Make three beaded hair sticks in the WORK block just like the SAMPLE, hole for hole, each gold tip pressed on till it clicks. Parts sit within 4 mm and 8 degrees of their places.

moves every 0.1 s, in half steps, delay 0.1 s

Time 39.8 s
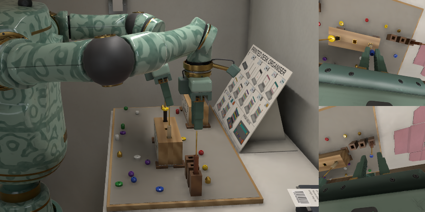C520 R520606496500600500509500400027e475548439 L504606541524597502508500400013e480560611

R500552500 L500542500
R500568500 L498556501
R500580500 L496558499e496548499
R498570501 L497546499e496542499
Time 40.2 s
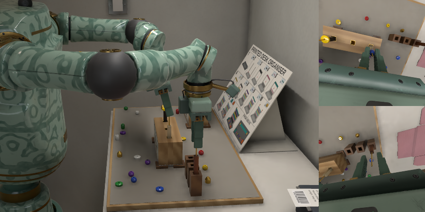C520 R521619496500600500508500400027e476555439 L504616541524597502508500400013e480566612

R498548501 L499530498
R498524501 L498516501
L498506501
hold
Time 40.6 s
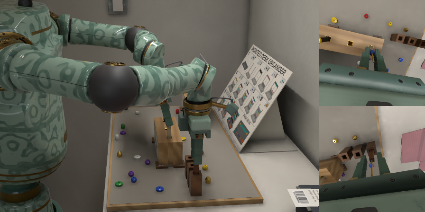C520 R521628496500600500508500400027e477561440 L504622541524597502508500400013e479572611

hold
R500498500500500500473 L498500501500500500511
hold
hold
L500498500
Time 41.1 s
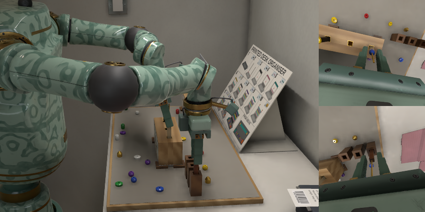C520 R521628496500600500508500400027e477561440 L504622541524597502508500400024e479572612

hold
hold
hold
hold
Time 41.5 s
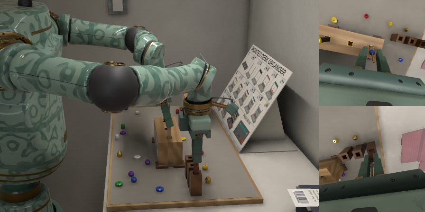C520 R521628496500600500508500400010e477561440 L504622541524597502508500400024e479572611

R497496499 L498496501
R497478499 L487480500
R498454501 L477462501
R498426501 L466456512
R499408503 L458464527499500503500
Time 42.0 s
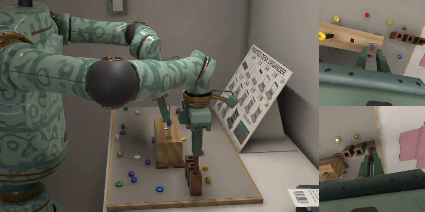C520 R521622496500600500509500400010e476558439 L501617541524597502508500400024e480569612

R497412522 L445490548500500506500
R495428546 L433514569500500506508e487502568
R491454575 L431526583500500506500e479516583
R490476594 L435530589501500508500e472520586
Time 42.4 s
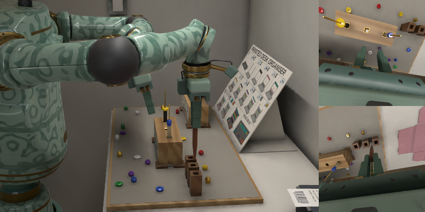C520 R520605502500600500508500400010e477549442 L489616552522598501508500400032e478565622

R488490603 L445530593501498508500e463522591
R488496603 L452530596501498508500e452526596
R485498606 L461532602501500508500
R483498605 L468532604501500508500
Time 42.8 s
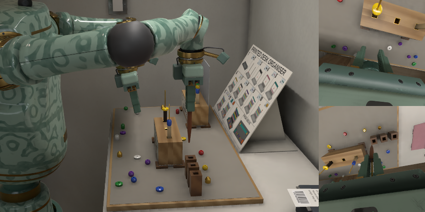C520 R518603524500600499508499400010e484544458 L478622572517599501509500400032e470569641

R478498603 L472530604500500506500
R470498599e513498582 L473528602500500506500
R455498593e508498573 L476530603502500506500
R446502584 L480530604502500506500
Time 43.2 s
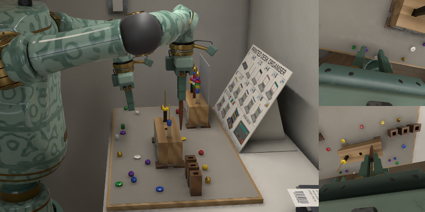C520 R512603546500600499508499400010e488543476 L472628594512599500508499400032e453574662

R453516560 L482530603501500508500
R467528539 L483528605501500508500
R482534517 L483528605502500506500
R495528504 L485528604502500506500
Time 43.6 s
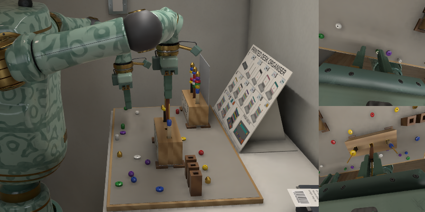C520 R503607557500600500508500400010e488543487 L468635616507600500508500400032e430574676

R497516499 L484528603500500506500
L483528605500500506500
L483528605500500506500
L483526601500500506500
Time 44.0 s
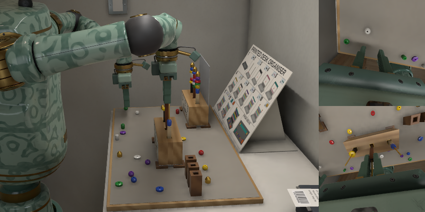C520 R503610557500600500508500400010e489546487 L465641638503600500509500400032e410567682

L488522582
L491516560501500504500
R500500500 L494508532
hold
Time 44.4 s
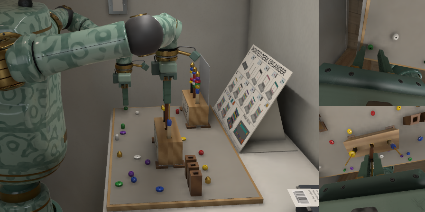C520 R503610557500600500508500400010e489546487 L463645654500600500509500400032e402563682

hold
hold
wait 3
L499498498
hold
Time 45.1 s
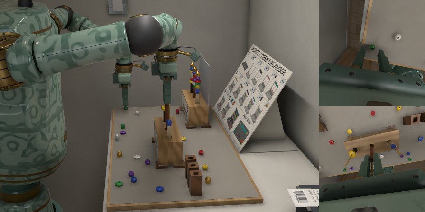C520 R503610557500600500508500400010e489546487 L462645654500600500509500400032e402563682

hold
hold
R500520500
R500544500
R500560500
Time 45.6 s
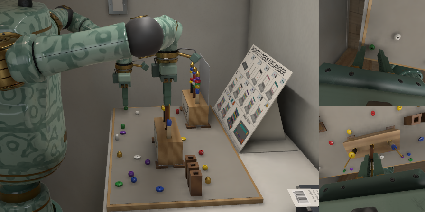C520 R503613557500600500508500400010e489547487 L462645654500600500509500400032e402563682

R500560500
R497546499
R497530499
R497516499
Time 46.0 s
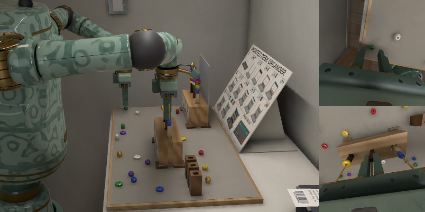C520 R503624557500600500508500400010e490554488 L463645654500600500509500400032e402563682

R500508500500500500514
hold
hold
R497498499
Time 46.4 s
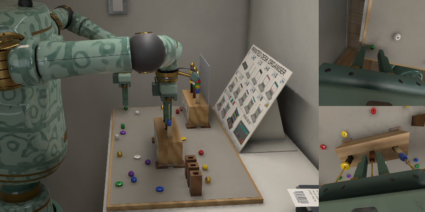C520 R503626557500600500508500400024e490556488 L462645654500600500509500400032e402563682

R499496498
R508482499
R519466500
R528460490
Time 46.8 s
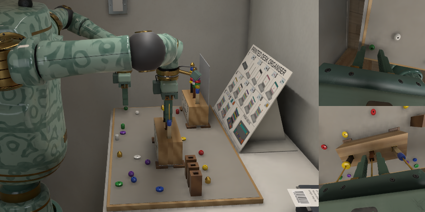C520 R505623557500600500508500400024e490555488 L462645654500600500509500400032e402563682

R532466476
R543488454
R553514433500500500508
R558530421
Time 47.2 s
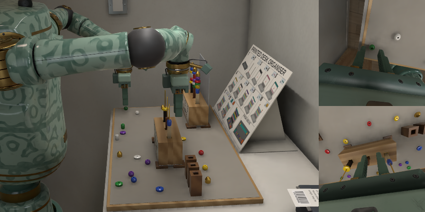C520 R513619551500600500508500400024e490552484 L462645654500600500509500400032e402563682

R558534421
R553542427
R548554435
R540572449
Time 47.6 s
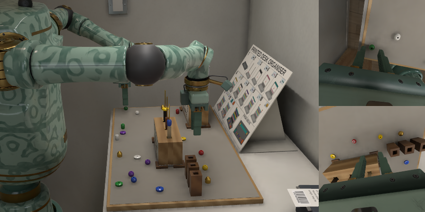C520 R525627535500600500509500400032e490559474 L462645654500600500509500400032e402563682

R528582463
R516572478
R505552490
R499528498
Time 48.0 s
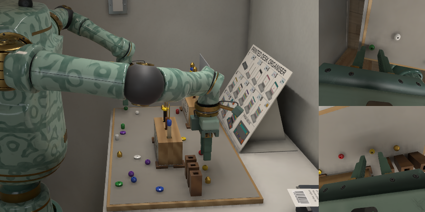C520 R530643528499600500508500400032e489569471 L463645654500600500509500400032e402563682

hold
R500500500
hold
R500500500
R498514501
R496528501
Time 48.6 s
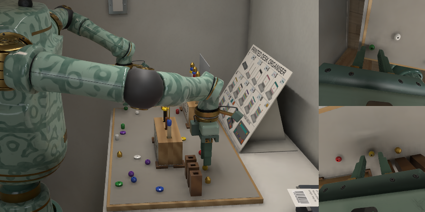C520 R530645528500600500508500400032e489571472 L462645654500600500509500400032e402563682

R496532501
R498524501
R500512500
R500502500
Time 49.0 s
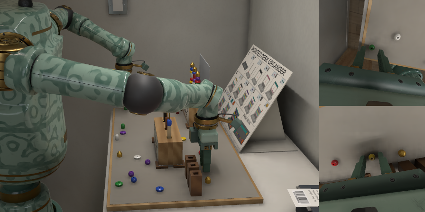C520 R530651528500600500508500400032e488575473 L462645654500600500509500400032e402563682

hold
R498500501500500500468
hold
hold
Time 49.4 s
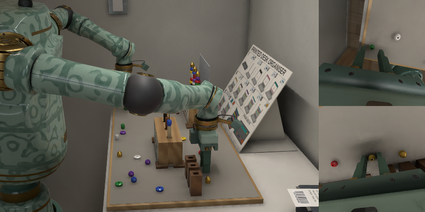C520 R530652528500600500508500400016e488575473 L462645654500600500509500400032e402563682

R499498498
R499496498
R500480500
R498458501
R494432502
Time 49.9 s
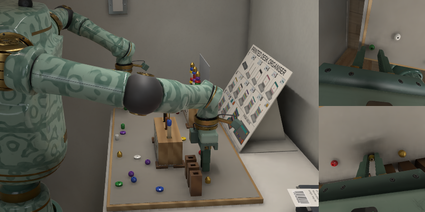C520 R530650528500600500508500400016e488574472 L463645654500600500509500400032e402563682

R491412503
R484402508
R475404513
R466406518
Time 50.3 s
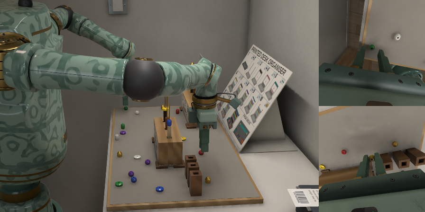C520 R528633529500600500508500400016e489564469 L462645654500600500509500400032e402563682

R458410520
R451416525
R444422529
R437430532
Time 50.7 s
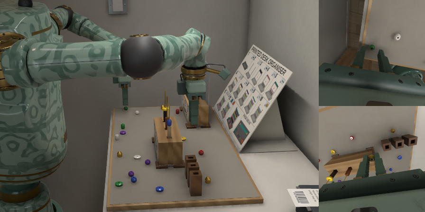C520 R520615533500600500508500400016e488552468 L462645654500600500509500400032e402563682

R433440533
R443454530
R457470523
R477486512
